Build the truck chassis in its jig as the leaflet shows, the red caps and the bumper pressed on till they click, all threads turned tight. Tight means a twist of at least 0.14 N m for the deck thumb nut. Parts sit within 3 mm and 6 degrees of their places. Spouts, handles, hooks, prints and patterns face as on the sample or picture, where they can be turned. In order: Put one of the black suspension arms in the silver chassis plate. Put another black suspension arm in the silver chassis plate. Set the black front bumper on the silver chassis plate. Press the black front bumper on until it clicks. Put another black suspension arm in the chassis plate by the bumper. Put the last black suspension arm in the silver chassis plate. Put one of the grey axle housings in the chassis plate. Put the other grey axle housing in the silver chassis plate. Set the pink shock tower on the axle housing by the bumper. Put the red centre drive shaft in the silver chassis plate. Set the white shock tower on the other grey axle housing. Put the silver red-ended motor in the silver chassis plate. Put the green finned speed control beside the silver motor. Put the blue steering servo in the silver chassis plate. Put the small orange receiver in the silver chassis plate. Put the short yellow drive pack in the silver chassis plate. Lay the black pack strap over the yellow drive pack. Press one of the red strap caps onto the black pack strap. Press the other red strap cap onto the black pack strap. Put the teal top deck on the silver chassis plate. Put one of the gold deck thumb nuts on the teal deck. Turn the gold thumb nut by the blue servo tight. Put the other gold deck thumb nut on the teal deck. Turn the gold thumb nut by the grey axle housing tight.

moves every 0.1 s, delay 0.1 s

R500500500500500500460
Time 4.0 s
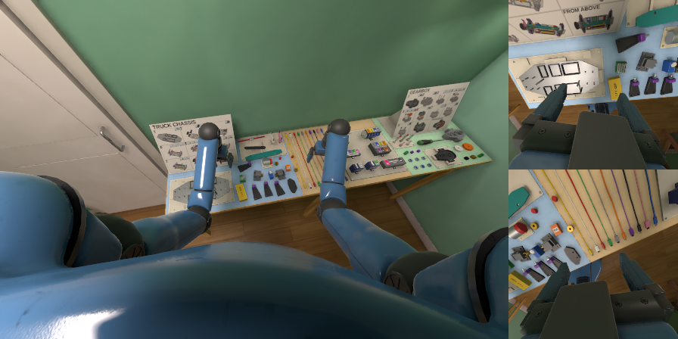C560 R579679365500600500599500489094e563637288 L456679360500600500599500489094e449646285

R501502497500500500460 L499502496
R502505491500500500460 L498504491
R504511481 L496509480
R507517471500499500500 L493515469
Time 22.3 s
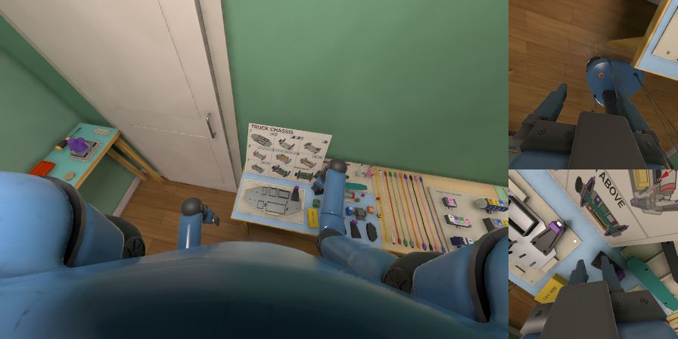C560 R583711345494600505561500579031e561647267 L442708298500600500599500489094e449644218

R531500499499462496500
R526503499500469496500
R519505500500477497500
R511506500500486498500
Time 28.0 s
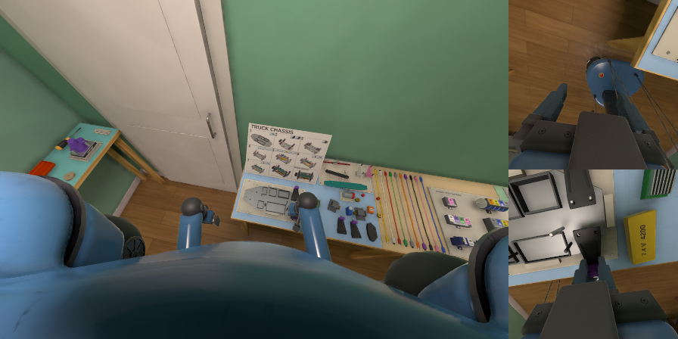C560 R549715305500600500598500481021e554650226 L442708298500600500599500489094e449644218

R500503500
R500504500500501500500
R500505500
R500505500
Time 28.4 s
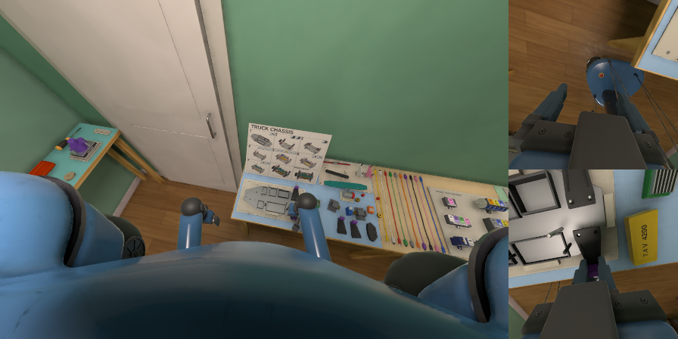C560 R549717305500600500598500480021e554650226 L442708298500600500599500489094e449644218

R500504500
R500504500
R500504500
R500504500
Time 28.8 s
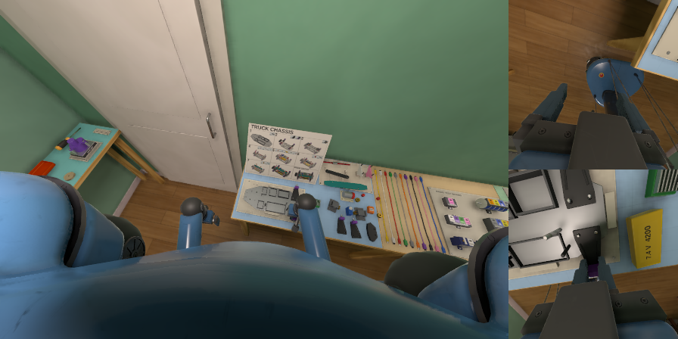C560 R549719305500600500598500480021e554650226 L442708298500600500599500489094e449644218

R500504500
R500504500
hold
hold
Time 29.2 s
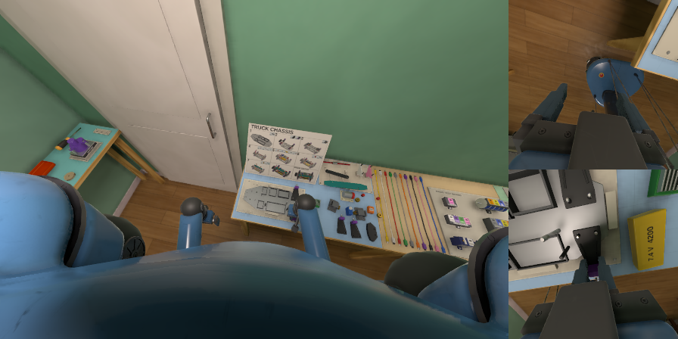C560 R549721306500600500598500480021e554650227 L442708298500600500599500489094e449644218

R500500500
hold
hold
hold
R500500500500500500510
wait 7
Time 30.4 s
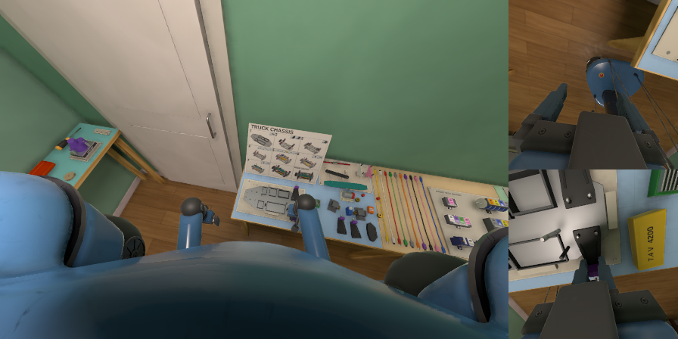C560 R549721306500600500598500480026e554650227 L442708298500600500599500489094e449644218

hold
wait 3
R500495500
R500490500
R500483499
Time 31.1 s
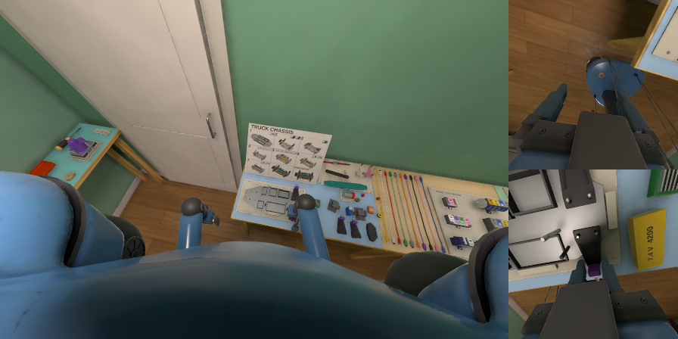C560 R549720306500600500598500480031e554650226 L442708298500600500599500489094e449644218

R502479499500500500524
R509483498
R517489497
R528495495500499500500
